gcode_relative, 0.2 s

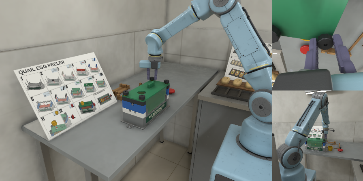R 573 -100 150, 0 -1 -100, 91 41 0, 25. Base. Camera 109 755 474, 52 -77 -38, -83 -56 0

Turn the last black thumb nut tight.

G91 G1 X-1.1 Y4.1 Z0.9 A0.2 B-0.2 C-23.4 S0.0
